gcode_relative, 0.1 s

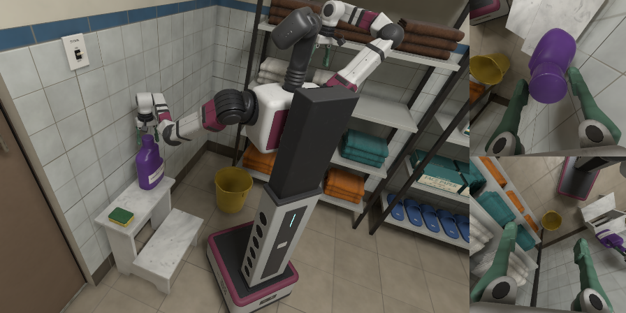R 270 -287 1193, 0 0 -100, 0 100 0, 100. L 475 427 772, 0 0 -100, -3 100 0, 70. Camera -589 557 1512, 68 -40 -61, -42 -90 12

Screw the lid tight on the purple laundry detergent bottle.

T2 G91 G1 X0.0 Y-0.3 Z-0.5 A0.1 B-0.3 C0.1 S30.1
